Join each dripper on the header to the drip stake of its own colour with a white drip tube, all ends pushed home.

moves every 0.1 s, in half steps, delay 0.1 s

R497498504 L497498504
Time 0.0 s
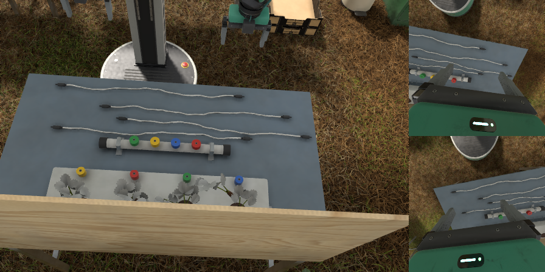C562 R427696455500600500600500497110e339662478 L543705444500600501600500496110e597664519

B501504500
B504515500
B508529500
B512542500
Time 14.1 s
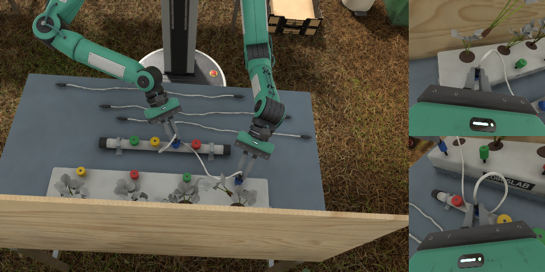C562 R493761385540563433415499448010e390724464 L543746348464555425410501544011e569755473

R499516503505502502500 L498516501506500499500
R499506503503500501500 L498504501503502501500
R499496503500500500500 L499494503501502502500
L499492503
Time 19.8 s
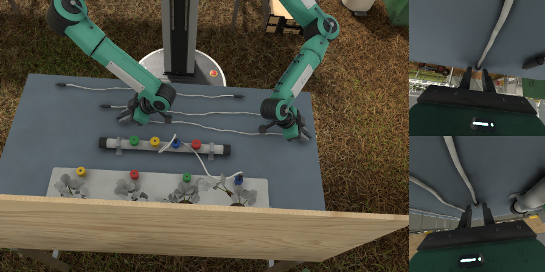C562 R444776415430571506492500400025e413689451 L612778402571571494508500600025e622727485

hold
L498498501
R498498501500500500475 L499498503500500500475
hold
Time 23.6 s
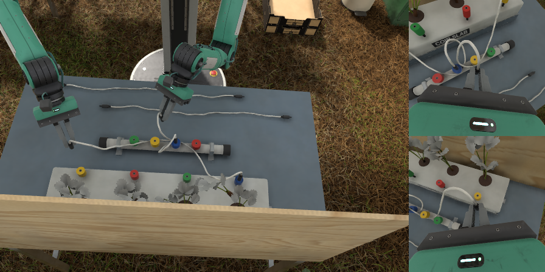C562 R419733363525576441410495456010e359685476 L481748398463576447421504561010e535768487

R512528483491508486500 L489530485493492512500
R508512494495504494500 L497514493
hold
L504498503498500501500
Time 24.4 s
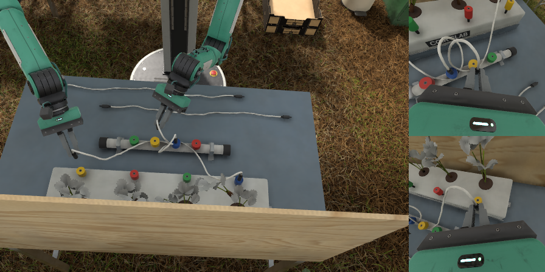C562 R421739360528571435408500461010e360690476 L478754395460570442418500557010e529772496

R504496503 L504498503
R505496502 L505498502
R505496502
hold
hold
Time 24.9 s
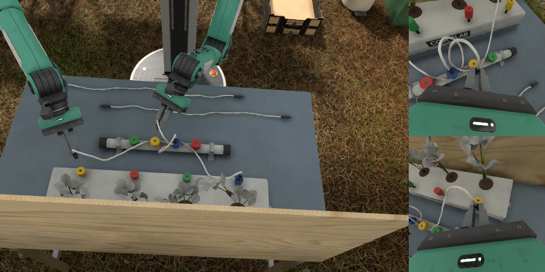C562 R421739360528571435408500461010e360690476 L478754395459570442418500557010e529772496

R505498496 L499498494
R508500485 L495498485
R513502472497500499500 L491500471
R515506466 L490504465
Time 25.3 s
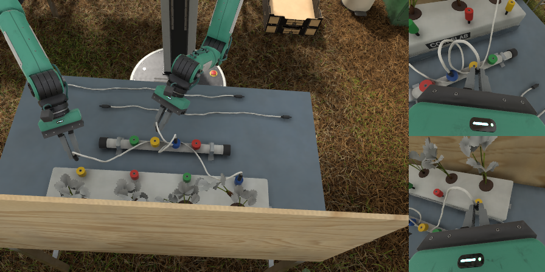C562 R422739357528571435408501461010e361691474 L477754393460570442418500557010e529771494

R510510475 L492506473
R507510488 L496508486
R504510498 L498512496500500500500
R504514503 L500514500
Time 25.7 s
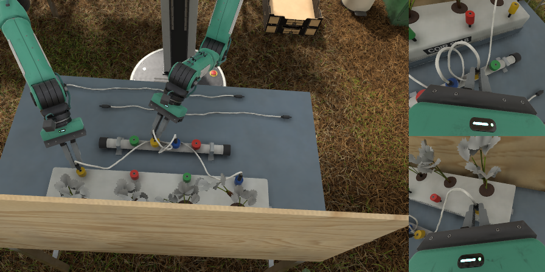C562 R423742352529570435408500460010e366693471 L475756387460571442418500557010e527769492

R503520501 L501520502502500499500
R503524501503500501500 L503524501504500498500e508502498
R503530501505500502500 L503528501505500497500
R503540501508500503500 L503536501507500497500
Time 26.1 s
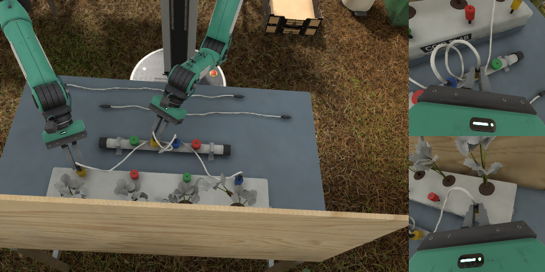C562 R423744352528570434408500461010e366694470 L475759387460571442418500557011e528769492

R504544503509500505500 L500542500
R503550501 L500548500511502495500
R503550501
hold
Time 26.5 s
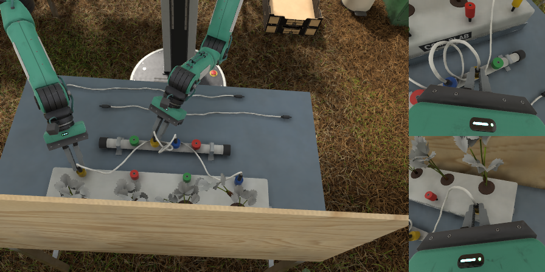C562 R423746352528570434408499461010e368696469 L475761387460571442418501557011e528769492

L500538500
hold
R503540501 L500536500
R503528501508500503500 L500526500506500499500
R504516503504500500500 L501514502504500500500
R502504504502498499500 L501504502503500501500
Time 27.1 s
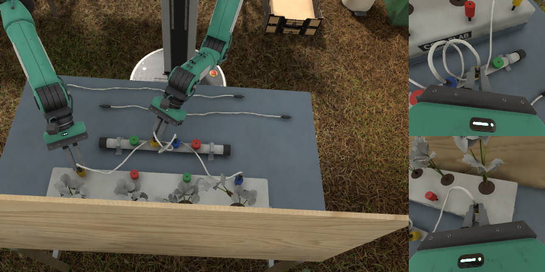C562 R423746352528570434408500461010e368696469 L475761387460571442418501557010e528770492

R502496504500498500500 L501496502500500500500
R502494504500500500500 L501494502498500501500
hold
hold
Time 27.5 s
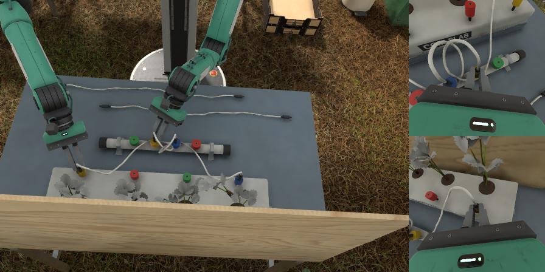C562 R423746352528570434408500460010e366696470 L475761387460571443418500557010e528770493

hold
hold
R502494504499500498515 L501494502498500501515
hold
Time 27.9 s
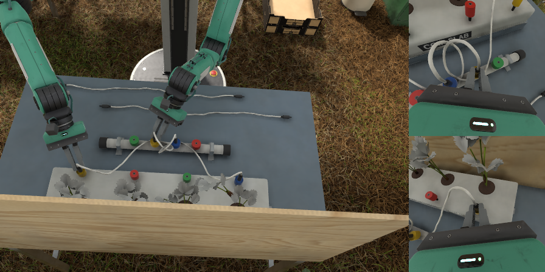C562 R423746352528570434408500461010e366695470 L475761387460571443418500557012e528770493

R502496504
hold
R501492506501500502500e502492499 L504494505
R498478514502498504500e496482502 L510480511501502497500e508496489
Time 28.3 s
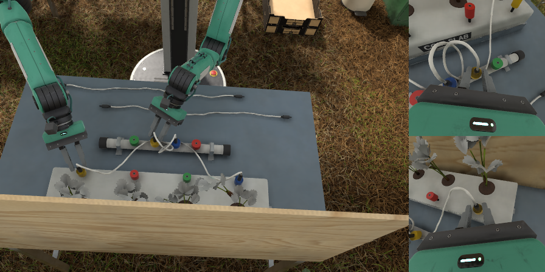C562 R423745352529570434408501461025e366695471 L475760387460571442418500557025e528770493

R494460529504494509500 L522460523505504491500e514490478
R492446548510490517500 L537440536508508485500e519482469
R492450559515486522500 L555444542511512481500e525480464
R499468563516482525500 L574462540515514475500e539482461
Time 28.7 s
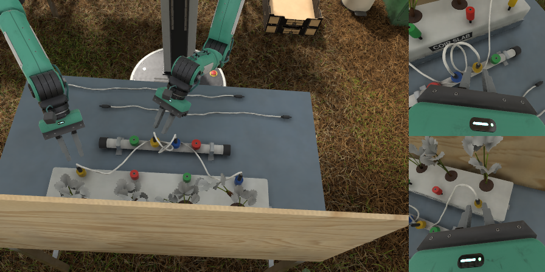C562 R421737359526575439410495456025e363689473 L481751392463576446421504561025e530768490

R505490562520482528500 L586482532515516471500e551484463
R509498556519482531500 L591494528517516470500e555484467
R511504557519482531500 L592498527517516470500e557484471
R509504557520482528500 L591498528517516470500e578480469
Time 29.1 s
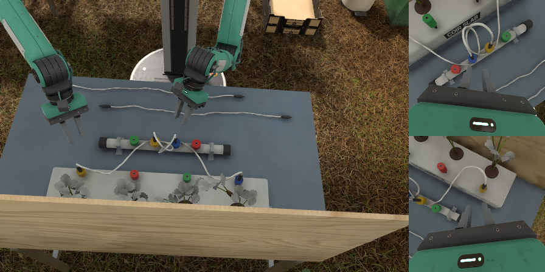C562 R422735371516587453419484443025e362682474 L498748399475588459430513570025e540765483

R507504557519482526500 L587496525515516471500e638458455
R508504554517482527500 L584496524513514472500e680434450
R511504550517484527500 L586498523514514473500e675418459
R510504553519484526500 L588498527516514473500e652410470
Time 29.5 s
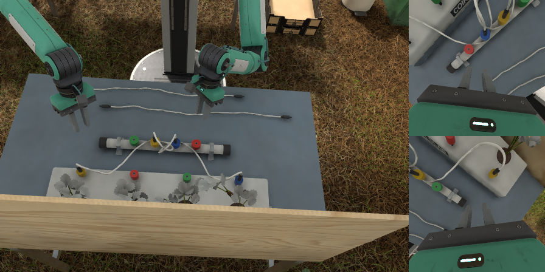C562 R424736382503594466431478431025e363677473 L516748403491595470442520579025e566757474

R506504555519482526500 L589498529516516473500e630406480
R505504557518482529500 L591496528516516473500e613406491
R507504557518482529500 L590496526518516472500e598406496
R506506555518482529500 L592496525517516470500e585410502
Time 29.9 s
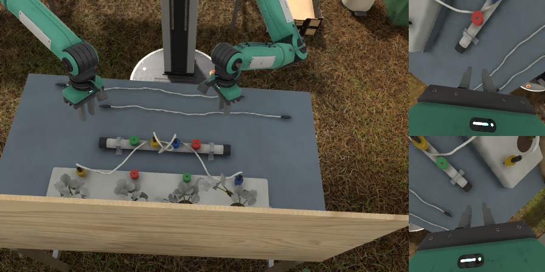C562 R425737394488597479446475420025e367673471 L535748409508598480456521587025e595738470

R506508555520482528500 L592496525517516470500e574416507
R505510553520482528500 L590498526515516471500e562422510
R506514555518482529500 L588502527515516471500e556430516
R505518553518482529500 L585506526515516471500e545440516
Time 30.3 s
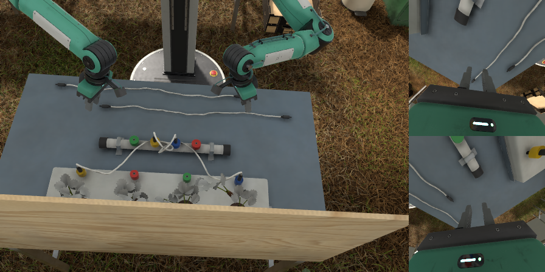C562 R427740404470595489462478410025e372669468 L554748413528595489471520594025e611720472

R505522553518482529500 L584510524517514470500e539446517
R504528551520484528500 L582518523517514470500e533458518
R503536549520484528500 L579526522515516471500e528464518
R503548549518482529500 L576536521515516471500e525462515
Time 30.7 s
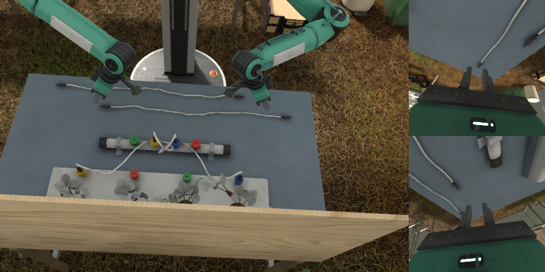C562 R428745415451587497478485404025e379668464 L572752418548588495486513598025e621709476

R504558547518482529500 L576542520515516471500e517456508
R503564543519482526500 L573546519515516471500e513478509
R503562539516484524500 L564544518514514473500e509498509
R501546530511488519500 L547534515508510481500
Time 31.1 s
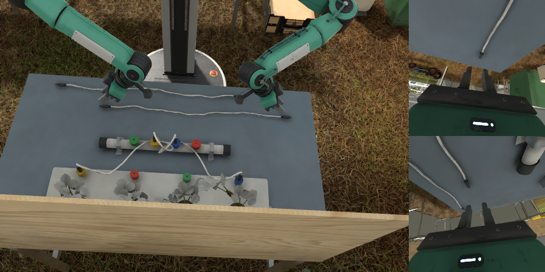C562 R429758424435576501493495400025e388673459 L589761421565576497500504600025e626701479

R501530521508492512500 L527518510506506488500
L510506506
hold
hold
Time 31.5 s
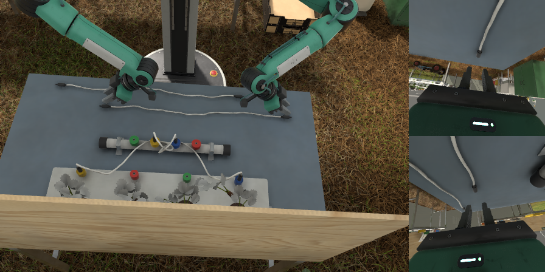C562 R429763427429571501498500400025e393678456 L594765423570571497503500600025e627702481

hold
L498498501
hold
R496500502 L496498502
R495500503
L496498502
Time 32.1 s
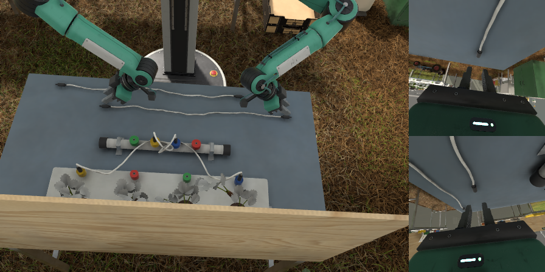C562 R429763427430571501498499400025e393678456 L594765423570571497503500600025e627702481

hold
hold
R498510501 L501506502499500498500
R496522502500502500500 L504518503
R494538501501502502500 L506534504
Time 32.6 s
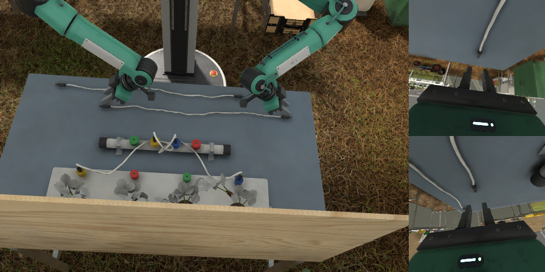C562 R429764427430571501498499400025e393678456 L594766423570571497503501600025e627703481

R492548502501502502500 L508544503502500499500
R495544503 L505540502
R496534502 L504530503499500498500
R499524503 L501520502
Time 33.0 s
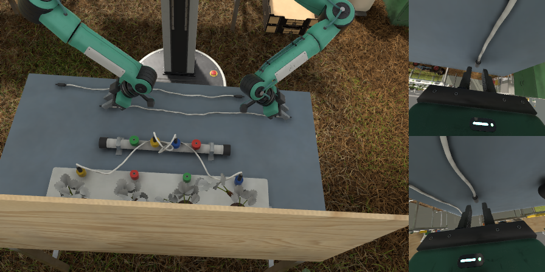C562 R428773427429570502497500400025e395684455 L595774423571571498503500600025e626706481

R499518503 L499516503
R499510503 L499510503
hold
hold
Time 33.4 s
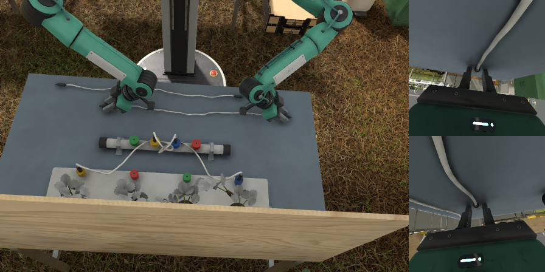C562 R428777427429570502497500400025e395687455 L596778423571570498503500600025e625708480

R498498501500500500475 L498498501500500500475
hold
hold
hold
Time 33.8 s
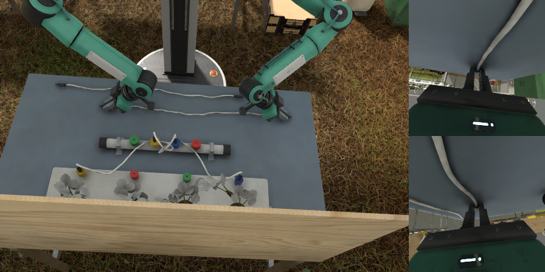C562 R428777427429570502497500400011e395687455 L596778423571570498503500600011e625708480

hold
hold
R502484499498502496500 L494484501498498505500
R504466494496506491500 L488468499495496509500e504484500
R506436488490510485500 L477444498491490518500e508476503
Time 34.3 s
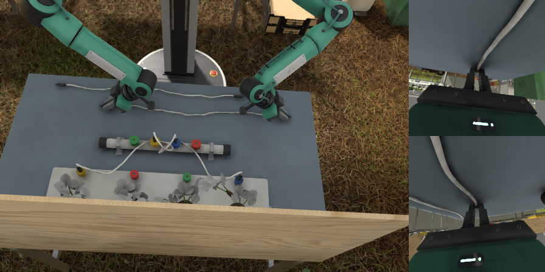C562 R428775426430571502496499400010e395686455 L595777423570572498502501600010e625708481

R509416482486514480500 L464430495487486524500e508474503
R516414473484516476500 L454432491486486527500
R519430465483518473500 L446448488485486529500
R522446458481518474500 L442462485485484529500
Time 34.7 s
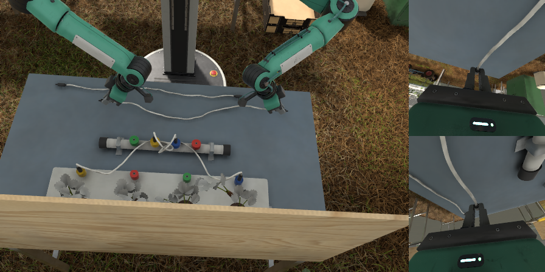C562 R431759422442581501485491402010e388677458 L587764421557582497492509599010e628703482

R522456454480518472500 L439468483485484529500
R524464453480518472500 L437474483485484529500
R524468453480518472500 L435478484485484529500
R526470452482516471500 L433480485485486529500e487502486
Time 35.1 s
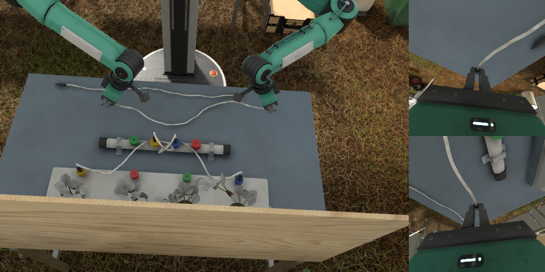C562 R436751412459591495469481407010e383674461 L574758417538592493477517596010e627703481

R526472452482516471500 L434480482483486530500
R525472450480518472500 L434480482483484530500
R525472450481518474500 L434480482485484529500
R524472453481516474500 L439480483486486527500
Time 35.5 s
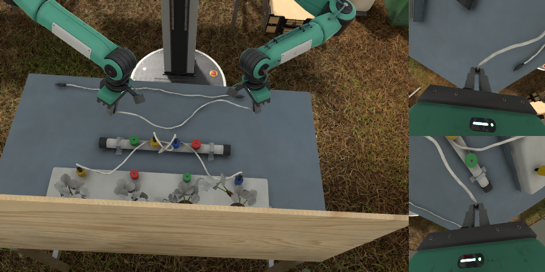C562 R442745401478596486453477415010e381674462 L560754414519597486463520590010e625704479

R522476458484516475500 L441480484485488525500e474564492
R522476457484516475500 L440480484486488527500e453626498
R524472453481516474500 L440482484486486527500e429656500
R525470450480518472500 L439480483484484527500e412648502
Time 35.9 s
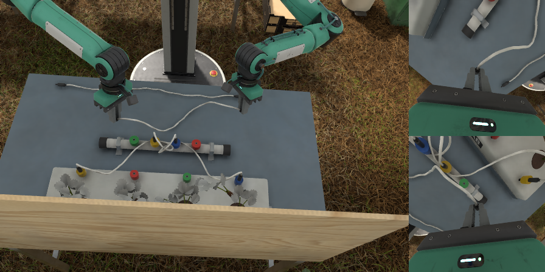C562 R446740391493597476439477424010e379675463 L547750410501597477450520584010e620717478

R525470450480518472500 L436480482484482527500e402630502
R525470450480518472500 L436480482485482529500e395612503
R525470450480518472500 L438480481485484529500e393594504
R525474450480518472500 L440484480484484527500e395582508
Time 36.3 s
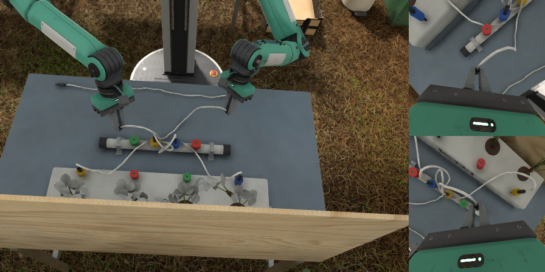C562 R452734380508592463425481436011e379677463 L534745405484593466436516575010e600745478

R523478451480518472500 L440486480482484528500e397570511
R523486451480516472500 L443494478482484528500e403562519
R523492451480516472500 L446502475485484529500e409556528
R522512454483516473500 L454520473484486527500e412556537
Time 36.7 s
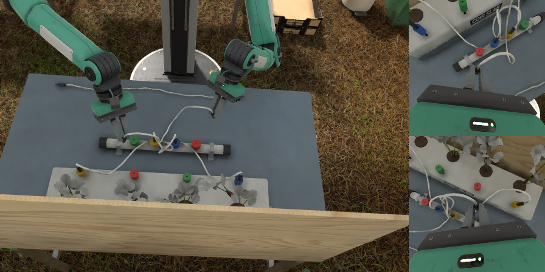C562 R457730368521583448415489449011e379681462 L522743400469583454425509566010e579760481

R521534459484516475500 L465540472485486525500e411560551
R516542468485514478500 L475544476488488521500e416550551
R512534479488510484500 L484534481492492515500e427534541
R506518490494506492500 L493520490494496507500e451518523
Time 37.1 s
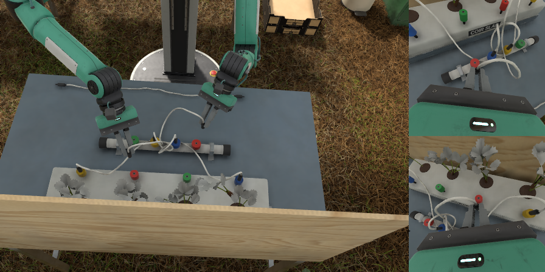C562 R461737360528573437409499459011e381689461 L515751395460572444419501558010e561772491

R504506498496502497500 L499508498497498504500
hold
hold
hold
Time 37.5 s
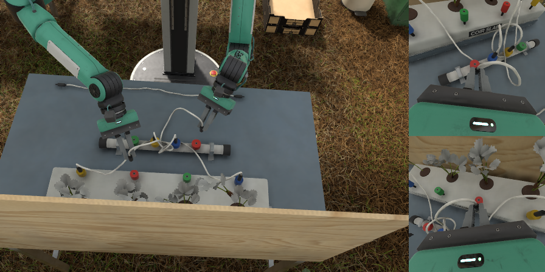C562 R461739359528570435408500461011e381691461 L514753394459570442418499557010e554774495

hold
R502498504
L502496504
hold
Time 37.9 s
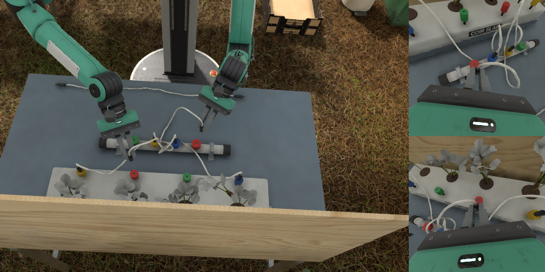C562 R461739359528570435408500461011e381691461 L514753394459570442418500557010e555774494

R502498504
hold
hold
hold
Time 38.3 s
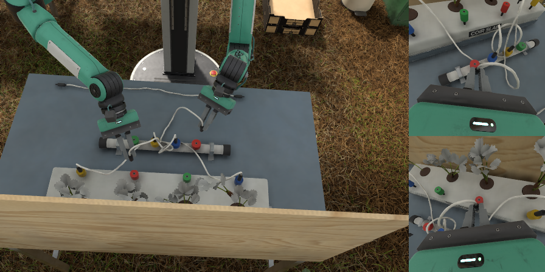C562 R461739359528570435408500461011e381691461 L514753394459570442418500557010e555774494

hold
R504498494 L497500493e488496494
R506500484 L492504484e473494490
R509502472 L487508473e456492487
R509504463 L484512466e448490485
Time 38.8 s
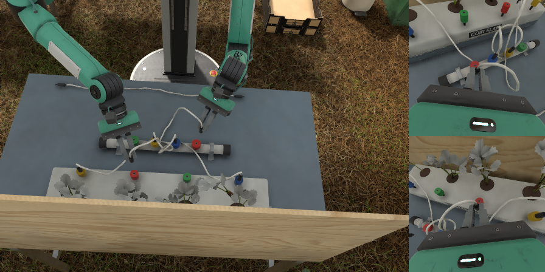C562 R462739357528570435408500460011e383691460 L513753392459570442418500557010e552774494

R508508470 L485512472e455490488
R504510485 L490514485e468494498
R503512496 L496514495e484500503
R501514502 L501516502
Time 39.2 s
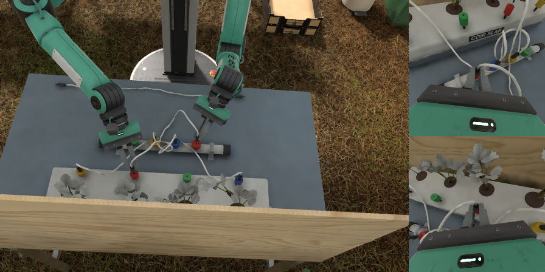C562 R463741351528571435408501460011e388693458 L510756386459571442418499557010e543773492

R501520502503500501500 L503520501501500497500
R501524502505500502500 L503524501503500496500
R503530501505500502500 L500528500505500497500
R503542501506500504500 L500538500507500497500
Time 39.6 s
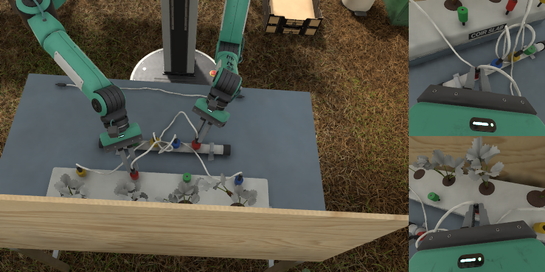C562 R463744351528571436408500460011e389695457 L510759386460571442418501557010e543773494

R503548501509500505500e523512492 L500544500509500496500
R503554501511500504500 L500548500512500497500
L499544498512500497500
R502552499
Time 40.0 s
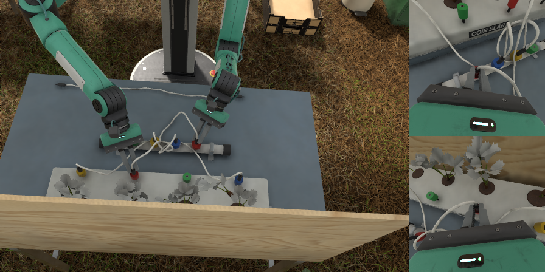C562 R463745351528571435408500461011e391695457 L510761386461571441418501557010e543774494

hold
R502544499511500504500 L500542500
hold
hold
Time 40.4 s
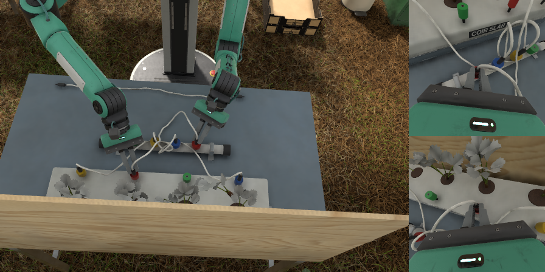C562 R463746350528571436408500461011e391695456 L510761386461571441418501557010e542774494

hold
hold
R501530502505500502500 L500528500508500498500
R501516502503500501500 L501516502506500499500
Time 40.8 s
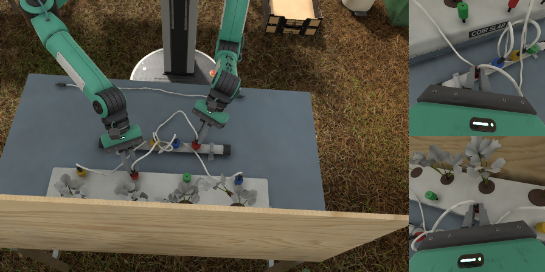C562 R463746350527571436408500461011e391695456 L510761386461571441418501557011e542774494

R502506504502500499500 L501506502503502501500
R502496504500500500500 L501496502
R502494504 L501494502500500500500
hold
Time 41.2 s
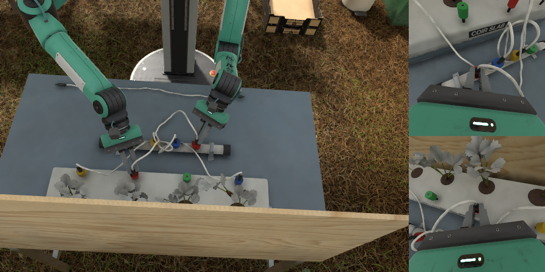C562 R463746350528571435408500461011e390695457 L510761386460571443418500557011e542774494

R502494504499500498500
hold
hold
R500496504500500500500 L502496504500500500500
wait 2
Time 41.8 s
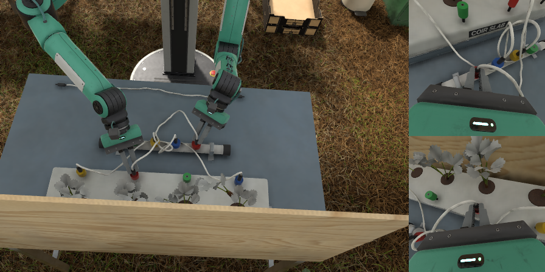C562 R463746350528571436408500461011e389695457 L510761386460572443418500557011e542774494

hold
R500496504500500500514 L502496504498500501514
hold
hold
hold
